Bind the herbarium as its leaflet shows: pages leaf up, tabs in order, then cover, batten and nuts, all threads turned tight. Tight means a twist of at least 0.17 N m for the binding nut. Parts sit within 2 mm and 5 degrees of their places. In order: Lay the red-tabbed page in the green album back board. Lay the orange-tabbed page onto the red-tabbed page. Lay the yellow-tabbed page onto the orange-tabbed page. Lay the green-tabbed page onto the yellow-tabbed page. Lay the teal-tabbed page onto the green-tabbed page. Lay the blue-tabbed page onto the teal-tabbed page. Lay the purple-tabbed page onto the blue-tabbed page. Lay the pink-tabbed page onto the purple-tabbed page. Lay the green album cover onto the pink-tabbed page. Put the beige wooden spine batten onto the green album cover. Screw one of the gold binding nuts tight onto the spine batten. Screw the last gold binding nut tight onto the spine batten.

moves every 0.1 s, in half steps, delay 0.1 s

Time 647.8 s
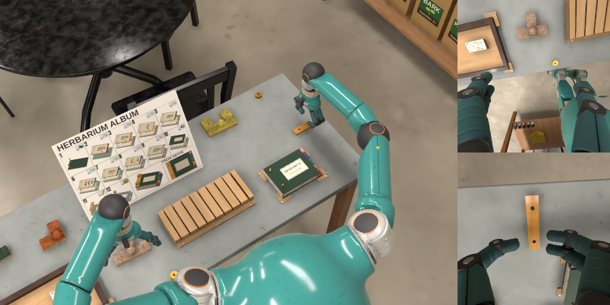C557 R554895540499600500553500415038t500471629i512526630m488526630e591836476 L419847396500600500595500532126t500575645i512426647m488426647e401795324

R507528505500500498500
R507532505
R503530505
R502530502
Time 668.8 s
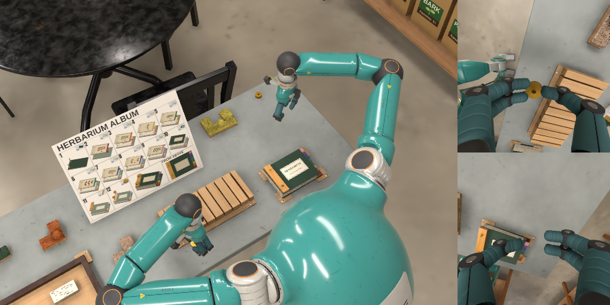C557 R532870528500600500554500584030t500476629i512523630m488523630e606819522 L461882418500600500425500566016t500519629i512487631m488485631e416831358

L578500567502484500500
L580500567500482498500
L580500567500484498500e539502619
L580498567502484498500e545476609
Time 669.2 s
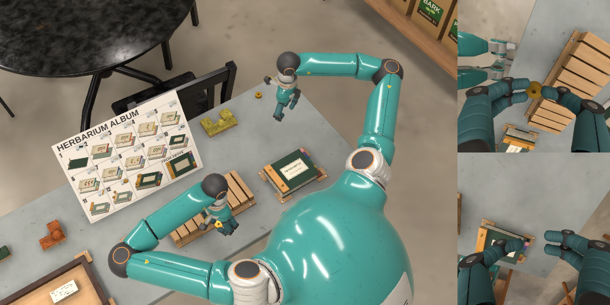C557 R532870528500600500554500584030t500476629i512523630m488523630e606819522 L479883433500600499417500556016t500519629i512487631m488485631e420837388

L580498567502484498500e552474601
L580500567500484500500
L580500567500484498500
L578498567502484498500
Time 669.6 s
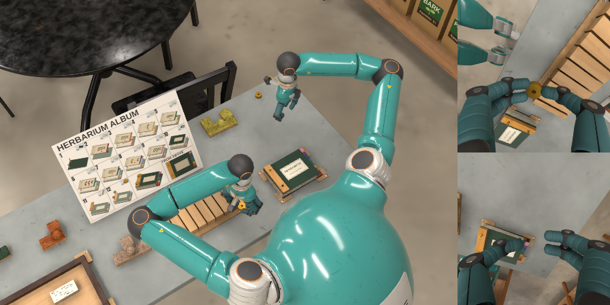C557 R532870528500600500554500584030t500476629i512523630m488523630e606819522 L497883447500600499411500545016t500519629i512487631m488485631e432834411

L578498567502484500500
L580498567500482500500
L578502565500484498500
L569508556502486498500
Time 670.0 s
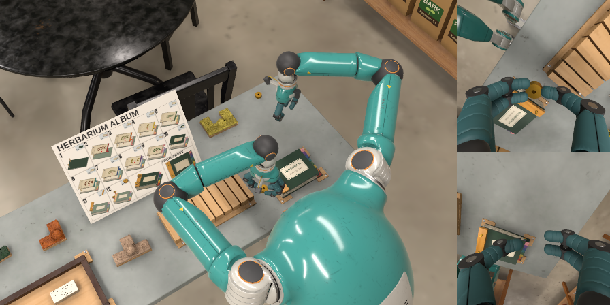C557 R532870528500600500554500584030t500476629i512523630m488523630e606819522 L515882462499600499406500533016t500519629i512487631m488485631e448833428

L553514545502488498500
L532520528
L515522513502498500500
L504514504
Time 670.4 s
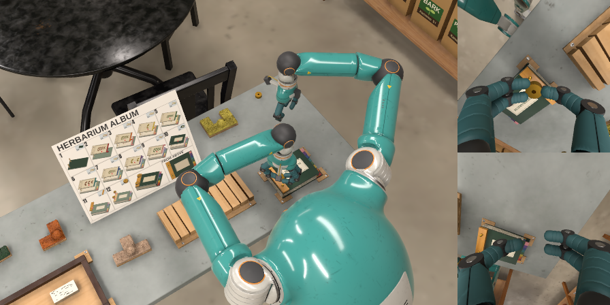C557 R532870528500600500554500584030t500476629i512523630m488523630e606819522 L527886472500600499403500525016t500519629i512487631m488485631e461834436

Lt500494498m500509495
hold
hold
hold
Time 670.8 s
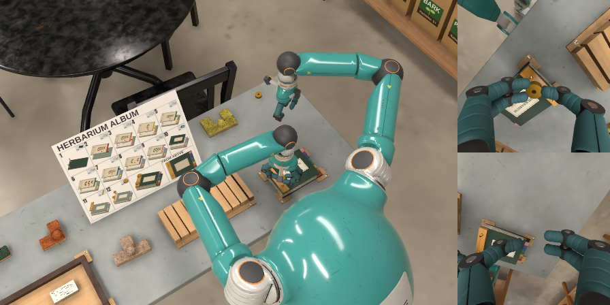C557 R532870528500600500554500584030t500476629i512523630m488523630e606819522 L528887473500600500403500525016t500519630i512487631m488485631e461834436

L500502498
L502506498
L504510498
L504510498
L502508498
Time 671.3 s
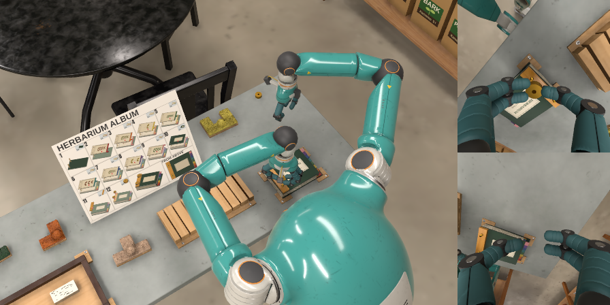C557 R532870528500600500554500584030t500476629i512523630m488523630e606819522 L528889472500600500403500525016t500519630i512487631m488485631e462835436

L502508498
L504510498
L504510498
L502510498
